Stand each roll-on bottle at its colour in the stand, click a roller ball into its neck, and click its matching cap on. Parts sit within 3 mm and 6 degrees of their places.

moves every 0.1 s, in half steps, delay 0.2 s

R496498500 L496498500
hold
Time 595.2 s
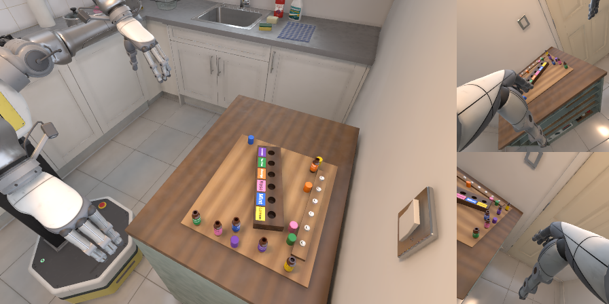C548 R434614301500600500586500449104t509490633i525612635m507613635r489613631e349586257 L438595422500600500414500551104t509510633i525388635m506387635r489387631e398581511

Lr499511501
Lr499545493
Li501500500r500563468
Lr501552444
Lr502523451
hold
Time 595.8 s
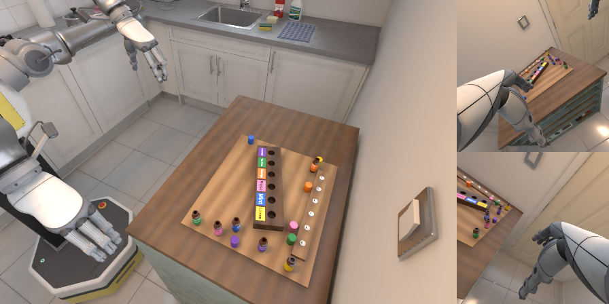C548 R434614301500600500586500449104t509490633i525612635m507613635r489613631e349586257 L438595422500600500414500551104t509510633i525388635m506387635r487445611e398581511

Lr500500492
Lt500498501i500501500
Lt501494501i500504501m500504500
L496496500t501491501i500507501m500507500
L496494500t502490500i500510500m500510500
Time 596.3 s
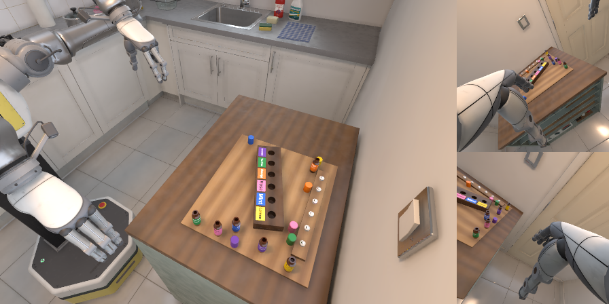C548 R434614301500600500586500449104t509490633i525612635m507613635r489613631e349586257 L438595422500600500414500551104t509509633i526389635m506388635r489457572e398581511

Li500511500m500510500
Li500509499m500511500
Lt500498499i500509500m500511500
Lt501495500i500510500m500511500
Lt501491500i500505500m500505500
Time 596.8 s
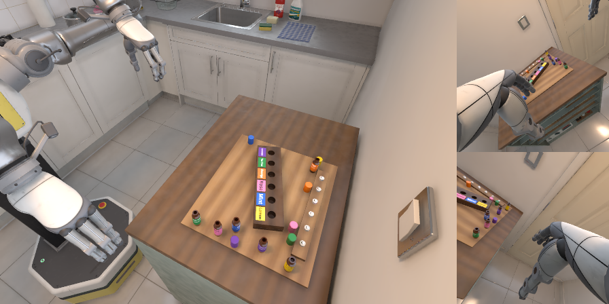C548 R434614301500600500586500449104t509490633i525612635m507613635r489613631e349586257 L438594422500600500414500551078t511498634i526404635m506403635r489457572e398581511

Lt502490500i500505500m500505500
L494496498t500495500i500503500m500504500r500500499
Lt501477497i499515498m500514497r500500497
Lt500499500i500501500m500501500r501500500
Lt500498500i500499500m500499500r500500501
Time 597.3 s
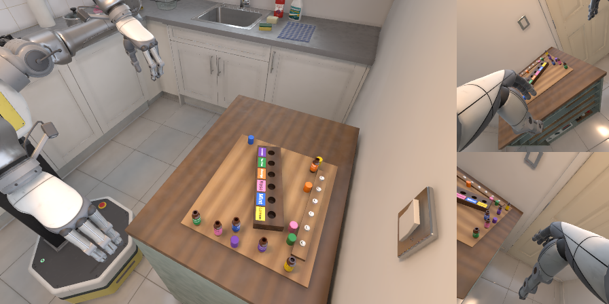C548 R434614301500600500586500449104t509490633i525612635m507613635r489613631e349586257 L437594422500600500414500551050t513483634i525417635m506417635r489457571e398580511

L496498500t499507501i501494501m500494502
R498496498
R498488498e502490502 L496488500t500502500m500499500e500486500
R496472500e502474502 L496470500i500499500e500470500
R496456500e502460502 L496454500e500454498
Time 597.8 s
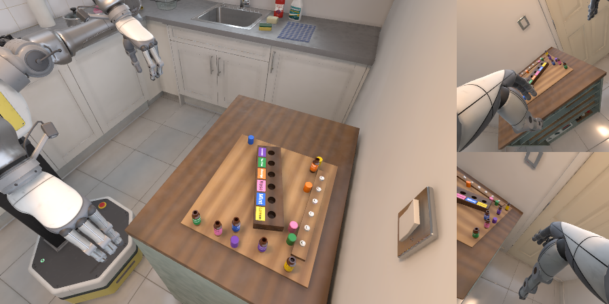C548 R434613301500600500586500449104t509490633i525612635m507613635r489613631e349585257 L437594422500600500414500551052t513483634i526415636m506414636r489457572e398580511

R496448500e502456502 L494448500e500450498
R496450498e502458502 L496450500e502452498
R496454500e502460502 L496454498e502454498
R496462500e502464502 L498462498e500458500
R496464500e502466502 L496464500e500460500
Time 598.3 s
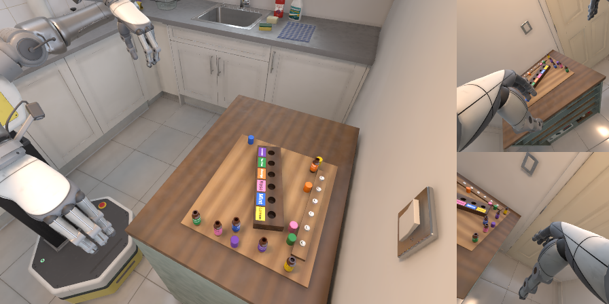C548 R434601301500600500586500449104t509490633i525612635m507613635r489613631e349573258 L437581422500600500414500551053t513484634i526414636m506415635r489457572e398568511

R496472498e500470500 L496470500e500466502
R496484500 L496484500
hold
R498500498
hold
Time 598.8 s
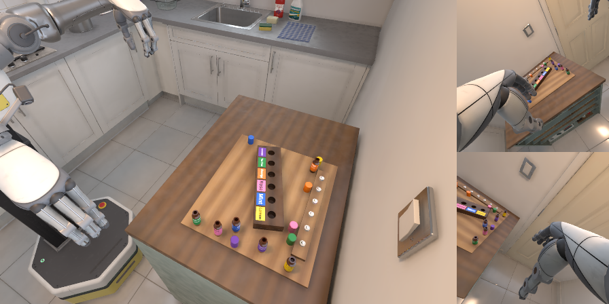C548 R434595301500600500586500449104t509490633i525612635m507613635r489613631e349567257 L437576422500600500414500551053t513484634i526414636m506415635r489457572e398562511

hold
B501501499
B505506493
B513515483
L502500500 B523525472
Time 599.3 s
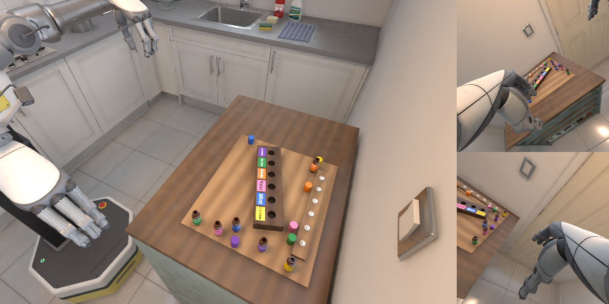C548 R434595301500600500586500449104t509490633i525612635m507613635r489613631e349567257 L438576421500600500414500551053t513484634i526414636m506415635r489457572e398562511

B531534463
B538540455
B542544450
B544546447
B543546447
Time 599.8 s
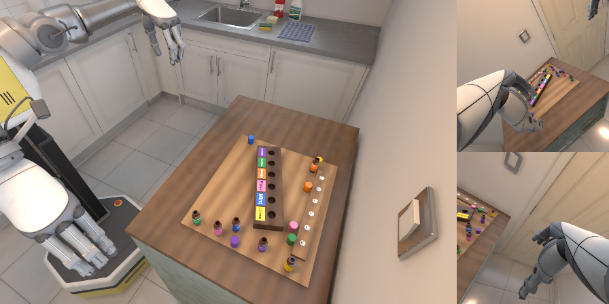C548 R445596288500600500577500437104t509490633i525612635m507613635r489613631e354568257 L466576407500600500422500563053t513484634i526414636m506415635r489457572e439562501

B541543451
B536538457
B529531465
B520522474
B511512486
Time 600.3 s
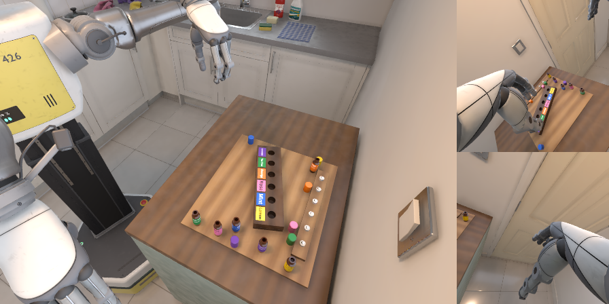C548 R453596272500600500567500425104t509490633i525612635m507613635r489613631e358567256 L493576386499600500433500575053t513484634i526414636m506415635r489457572e478562485

hold
hold
hold
hold
hold
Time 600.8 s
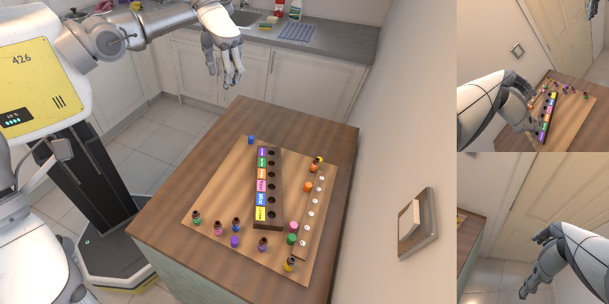C548 R453595269500600500564500423104t509490633i525612635m507613635r489613631e359567256 L496575382500600500436500577053t513484634i526414636m506415635r489457572e490562479

hold
hold
hold
hold
hold
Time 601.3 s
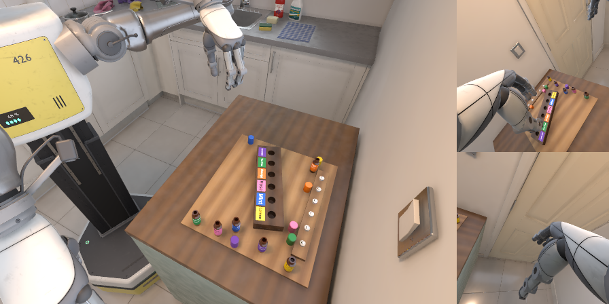C548 R455595269500600500564500423104t509490633i525612635m507613635r489613631e360567256 L498576381500600500436500577053t513484634i526414636m506415635r489457572e490562479

hold
L498500498
L494500496496498504500
L490502490492494508500
L488504482488492512500
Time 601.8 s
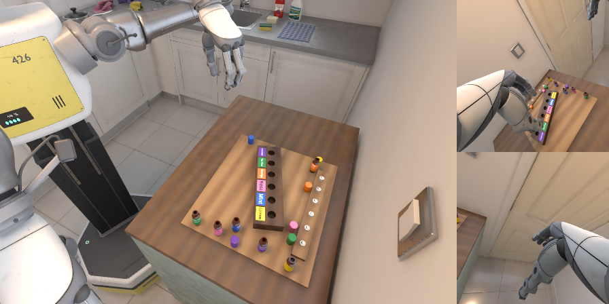C548 R454595269500600500564500423104t509490633i525612635m507613635r489613631e359567256 L497576381499600499436500576053t513484634i526414636m506415635r489457572e490562479

L484506476486490518500
L482508470482486522500
L479508464478484528500
L475506458475480534500e506518494
L473506454473476540500e506520494
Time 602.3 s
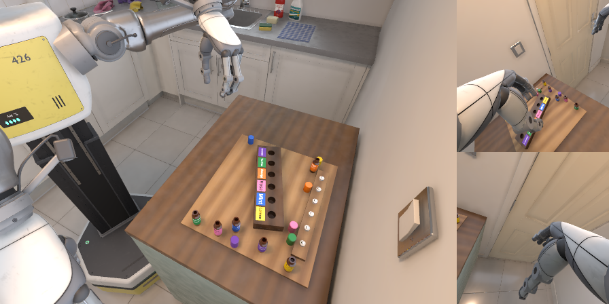C548 R454595269500600500564500423104t509490633i525612635m507613635r489613631e359567256 L494578374484598487429498570053t513484634i526414636m506415635r489457572e490564478

L471506452471474546500e504522490
L471504448471472552500e506526492
L469498444471470560500e508528490
L469494440471468566500e510530486
L471494440471464574500e510538482
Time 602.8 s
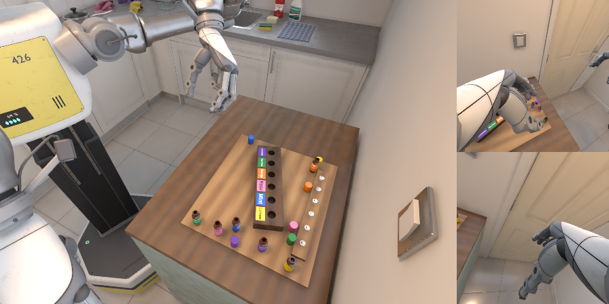C548 R454595269500600500564500423104t509490633i525612635m507613635r489613631e359567256 L486579360453578457418481555053t513484634i526414636m506415635r489457572e492569476

L475490440473462580500e510540484
L481488442475462588500e510540478
L485486442477462594500e510542476
L491490444482462602500e510540474
L497492446486462608500e508538476
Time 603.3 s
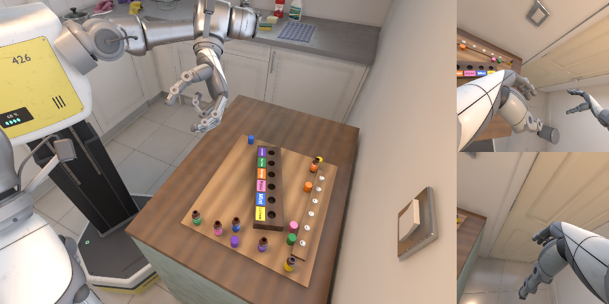C548 R454595269500600500564500423104t509490633i525612635m507613635r489613631e359567256 L480575343436521426434435538053t513484634i526414636m506415635r489457572e494577472

L503498448488464612500e508542472
L505504450492466616500e508544470
L509516452496468622500e508546468
L513524454498470626500e507540466
L513534456500472628500e507538464
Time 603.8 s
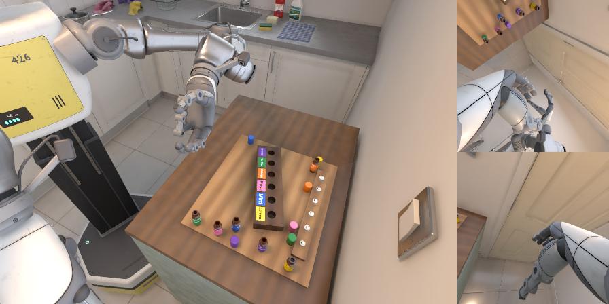C548 R454595269500600500564500423104t509490633i525612635m507613635r489613631e359567256 L482572328476463410508407536053t513484634i526414636m506415635r489457572e496587466

L509542458502476630500e505538462
L505546460502478632500e503540460
L501546462500478636500
L499544464498478640500
L497542466498478642500e505528458
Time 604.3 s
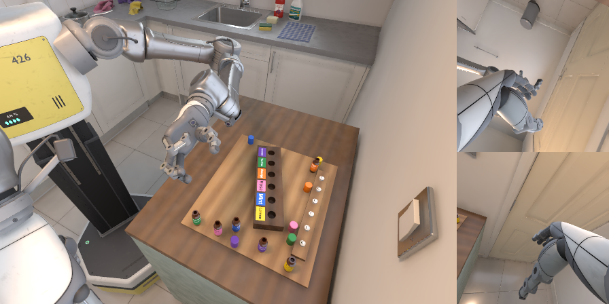C548 R454595269500600500564500423104t509490633i525612635m507613635r489613631e359567256 L489583316541476412582468547053t513484634i526414636m506415635r489457572e498596457

L497540466496476646500e507522452
L497536464496470646500e511514444
L497536464500466642500e517498440
L493544466506462630500e521484434
L488554472512458616500e521478430
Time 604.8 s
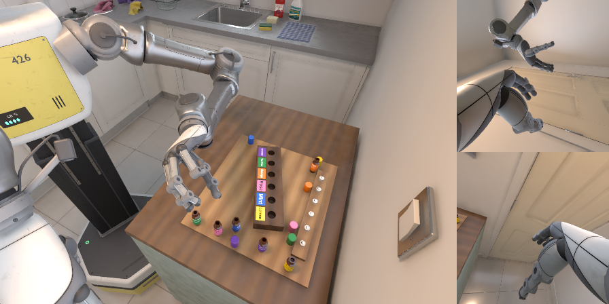C548 R454595269500600500564500423104t509490633i525612635m507613635r489613631e359567256 L490597307548543424541566563053t513484634i526414636m506415635r489457572e499602446

L482564484518454602500e519474430
L478572498525452590500e517470434
L474576512531450576500e515468434
L470574526533450562500e513464438
L473570538535450547500e511462442
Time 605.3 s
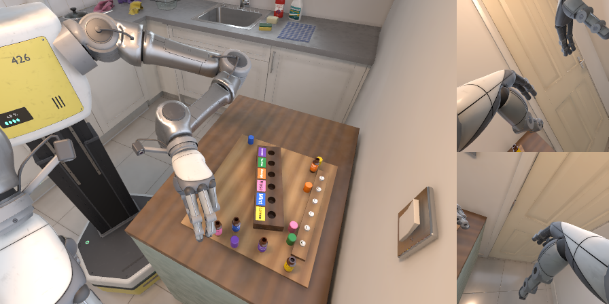C548 R454595269500600500564500423104t509490633i525612635m507613635r489613631e360567256 L485615304511583446448551569053t513484634i526414636m506415635r489457572e504597430

L477564548537452537500e509462446
L479556554536454527500e507464448
L483544558536458515500e507464454
L489532560534462507500e503468456
L493524558530466504500e501472462
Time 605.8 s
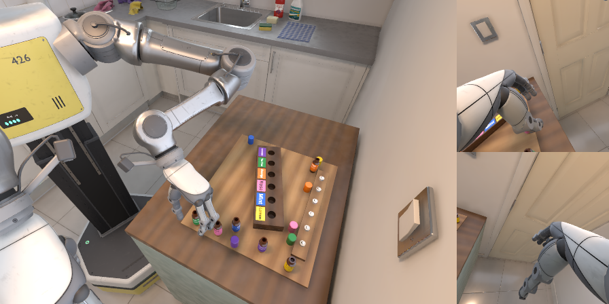C548 R454595269500600500564500423104t509490633i525612635m507613635r489613631e360567256 L479634316494596473411507544053t513484634i526414636m506415635r489457572e507588417

L495516554526472500500e502474470
L497510546522478496500e502476474
L497506538518482496500e500482476
L496502530514486496500e500490482
L498498520510492496500e500490486
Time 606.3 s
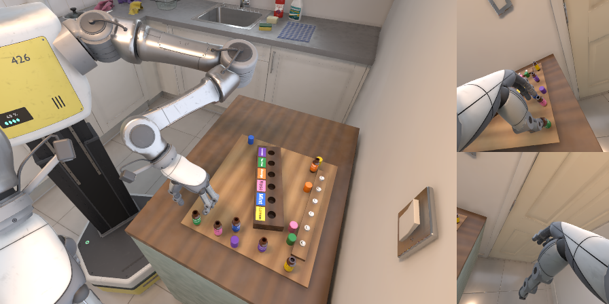C548 R454595269500600500564500423104t509490633i525612635m507613635r489613631e360567256 L478639331498600494402499519053t513484634i526414636m506415635r489457572e507581410

L498498510506496498500
L498498504
L498498502502500500500
hold
hold
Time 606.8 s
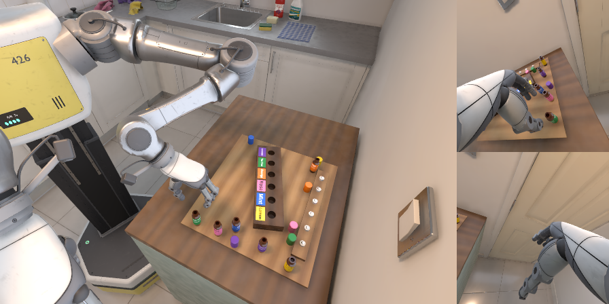C548 R454595269500600500564500423104t509490633i525612635m507613635r489613631e360567256 L479640335500600500401500514053t513484634i526414636m506415635r489457572e507579407

L496520502t500497500i500503500m500502500
L494544502t501495500i500505500m500505500
L496560504i500505500
L496562502t501496500i500506500m500505500
L496556502t501496500i500506500m500505500
L496544502i500506500e494522496
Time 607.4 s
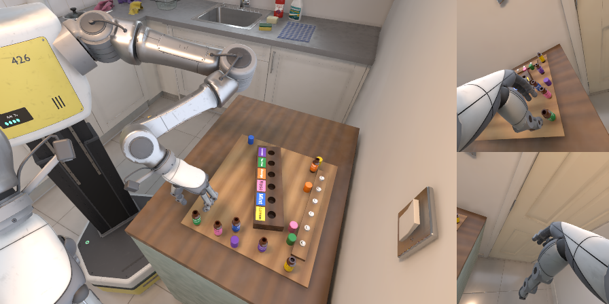C548 R454595269500600500564500423104t509490633i525612635m507613635r489613631e360567256 L478648335500600500401500514045t514480634i526419636m506419635r489457572e507585407

L496538502t501497500i500506500m500505500
L498536500t501497500i500506500m500504500
L498528500t501496500i500506500m500504500
L498514500i500506500m500504500
L498506502t501496500i500506500m500504500
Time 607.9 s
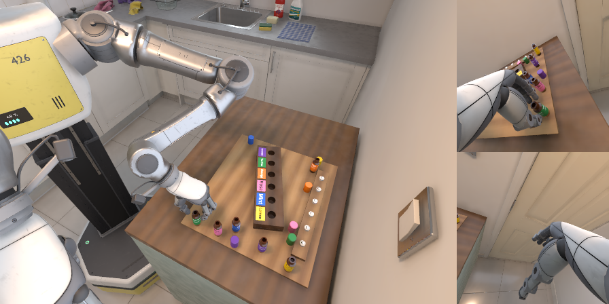C548 R454595269500600500564500423104t509490633i525612635m507613635r489613631e360567256 L478661335500600500401500514032t514475634i526428636m506426635r489457572e505592407

Lt501496500i500506499m500504500
Li500506499m501505500
Lt500501500i499501500m501505500
Lm500505500
Lm500505500
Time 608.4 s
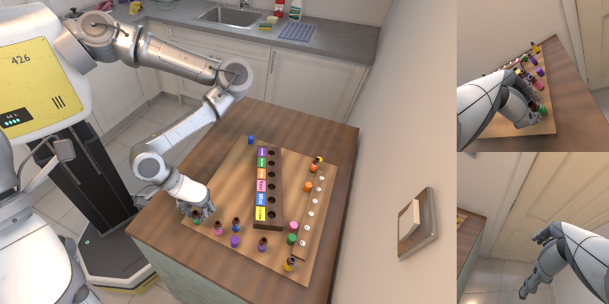C548 R454595269500600500564500423104t509490633i525612635m507613635r489613631e360567256 L478663335500600500401500514021t515471634i526436636m507432635r489457572e505593408

Lm500505500
Lm500505500
Lt501495499i500503499m500501499
Lt501489498i500505498m499502498r500500497
L498492500t501488498
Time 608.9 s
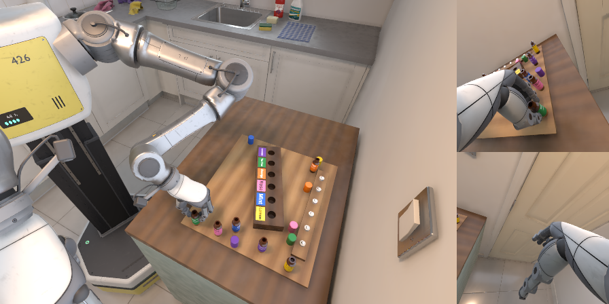C548 R454595269500600500564500423104t509490633i525612635m507613635r489613631e360567256 L478663335500600500401500514019t515473634i525436636m507439636r489457572e505593408

L502484504t501488497i499506498m500504498r500500497
L520474522t501488497i498508498m500505498r500500497
L543468541t501487497r500500497e515456554
L565466559t501488497i498509497r500500497e515446582
L579470569500498498500t501487497r500499497e511442596
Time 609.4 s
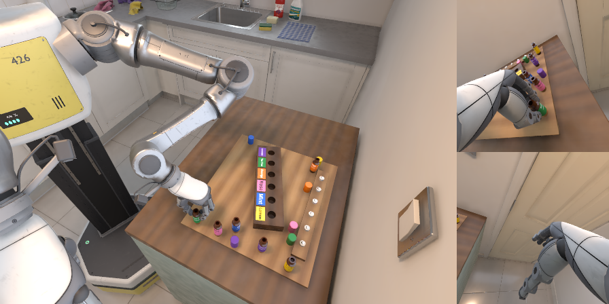C548 R454595268500600500564500423104t509490633i525612635m507613635r489613631e360567256 L480660337500600500401500514016t515469634i526436636m507439635r489457568e506591410

L583474575t501487497r500499497e504442602
L583476575t501485496i498509497m500506497r500499497e495440600
L583478573t501483495i498510496r500499497e489438596
L583480573t501481495i498511496m499507497r500499498
L583484575t501481495r500499499
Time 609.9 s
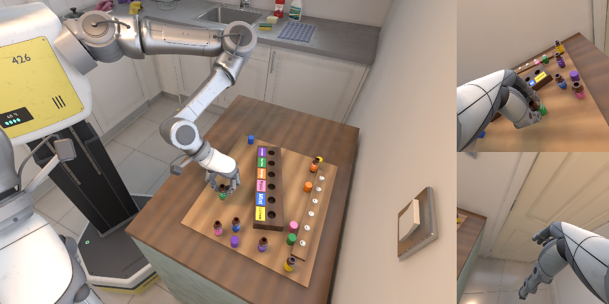C548 R454595269500600500564500423104t509490633i525612635m507613635r489613631e359567256 L500653354501600500401501513015t515470634i526436636m507440635r489456563e508576436

L583484575500498498500t501481494r500498499
L583486575t501481494
L583488573t501482494i498512496
L579492569t501482495
L571496565t500482495
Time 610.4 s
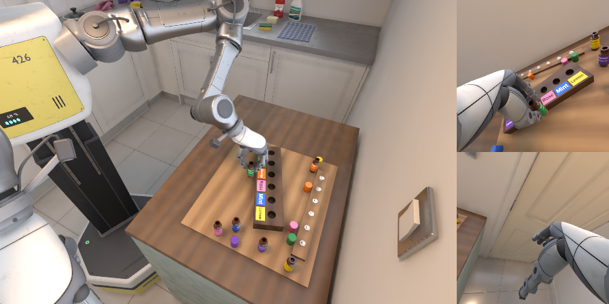C548 R454595269500600500564500423104t509490633i525612635m507613635r489613631e359567256 L523650373501600500401501512014t515469634i526436636m506440635r489453560e501562458

L555504551t500482495i497513495
L539508535t500482494
L520508520t500482494
L506504508500498498500t499488497i498510497m501502499
Lt499488497
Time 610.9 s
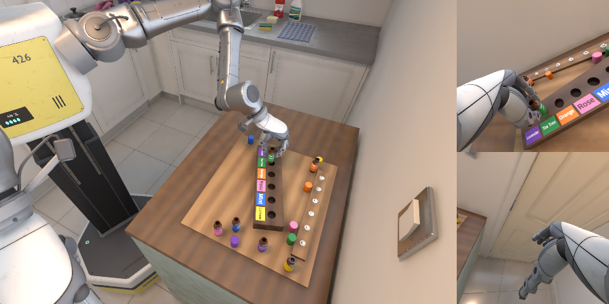C548 R454595269500600500564500423104t509490633i525612635m507613635r489613631e359567256 L540650388501600500401501512014t515469634i526436636m506441634r489453560e496555467

L496498500t499488497
L496498500t499488496
Lt499487496
L496498500t499488497
L494502500496500498500t499488497i497510496
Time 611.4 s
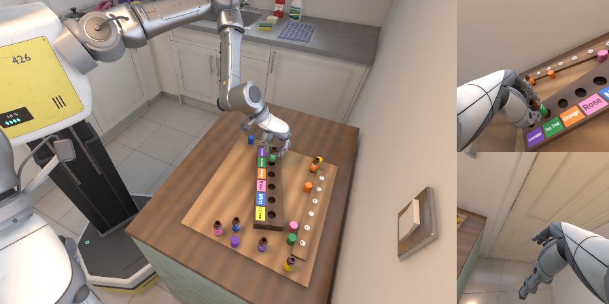C548 R454595269500600500564500423104t509490633i525612635m507613635r489613631e359567256 L542651389501600500401501511015t515469634i526436636m507440635r489453560e496556468

L492506500494502496500t499488497
L494510502t499487497e504500494
L498512502498500498500t499487497e506502492
L498514500t499487497e506510494
L496520500t499487497
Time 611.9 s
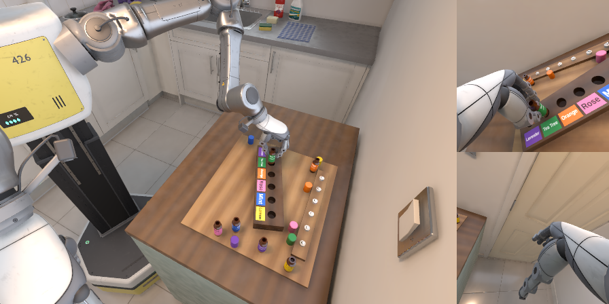C548 R454595269500600500564500423104t509490633i525612635m507613635r489613631e359567256 L541653389503600497401503512015t515470634i526436636m507440635r489453560e496556467

L498520500t499487497
L498518500t499487497
L496514500t499487496
L496510500t499487496m500502499
Lt499487496
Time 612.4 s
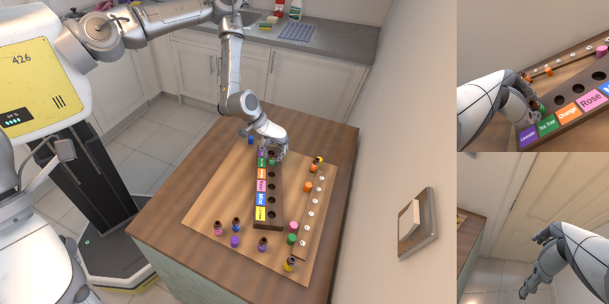C548 R454595269500600500564500423104t509490633i525612635m507613635r489613631e359567256 L541658389503600497401504512015t515470634i526436636m507440635r489453560e497559466

L496500500t499488497
Lt499488497
Lt499488497
Lt499490497i499508497
Lt500497499i499503499m500501500
L496496500t500501500i500499500m500499500
hold
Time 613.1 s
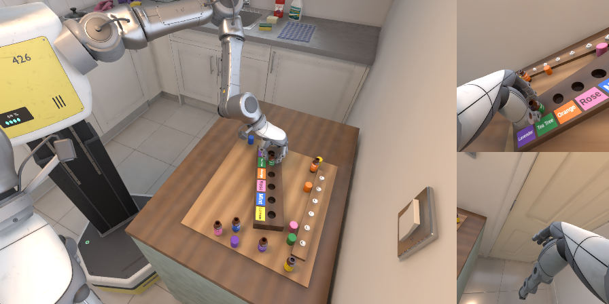C548 R454595269500600500564500423104t509490633i525612635m507613635r489613631e359567256 L541660389503600497401504512015t515469634i526436636m507440635r489453560e497560466

Lt500501500m500499500
Lt500501500i500499500m500499500
L498496500t500503500i499497500m500497500
L498490500t499506500i499491499m500490500r500502503
L498480500t499509500i500489499m500483500r500501505
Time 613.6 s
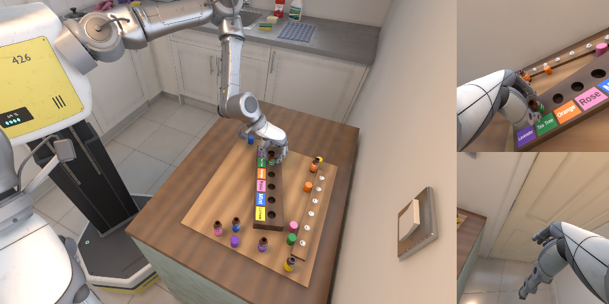C548 R454595269500600500564500423104t509490633i525612635m507613635r489613631e359567256 L541660389503600497401504512020t515471634i526433636m507438635r489453560e497560466

L500462502i500491500m500487500r500501506
L506444500t500503500r500501506
L530438498500500502500t500499500r500501505
L556446495502500502500r500502504
L580460495502500502500t500498501
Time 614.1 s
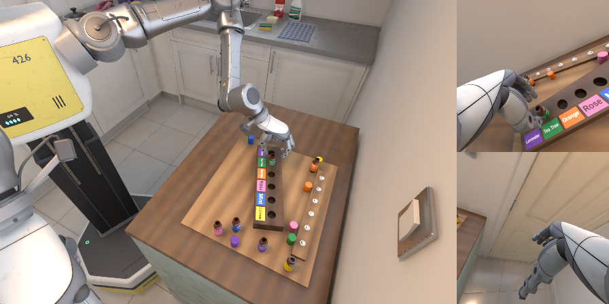C548 R454595269500600500564500423104t509490633i525612635m507613635r489613631e359567256 L543651389503600497401504512042t514480634i525421636m507421635r489455568e496556468

L594476493502500502500r500501502
L600490493t500499500
L598502493502500500500
L586514495502500500500
L570526495e525530448
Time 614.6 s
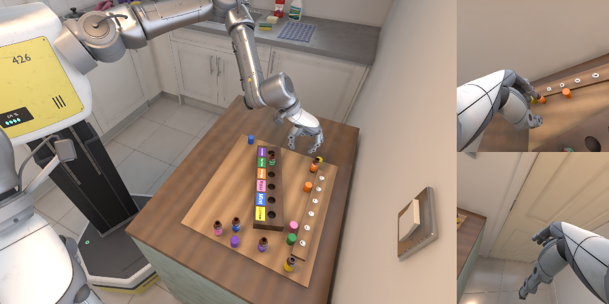C548 R454595269500600500564500423104t509490633i525612635m507613635r489613631e359567256 L566645387500600499401500512040t514477634i525421636m507421635r489457571e498555463

L548530497e519528458
L526528500502500498500
L508522502
L500512500
hold
